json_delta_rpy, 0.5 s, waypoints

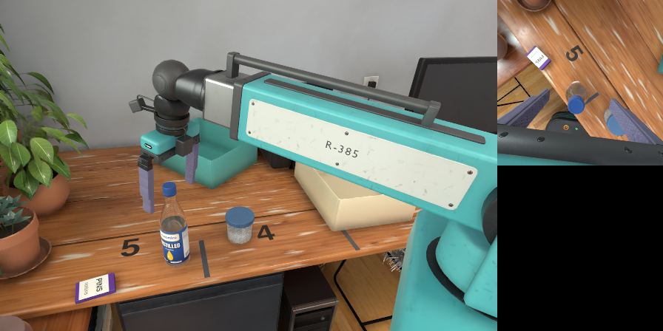R 648 0 213, 14 0 -99, 1 -100 0, 128. Camera 196 428 622, 43 -76 -49, -86 -51 3

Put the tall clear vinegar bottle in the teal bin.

{"arm": {"position": {"x": -2.5, "y": 7.4, "z": -79.5}}}
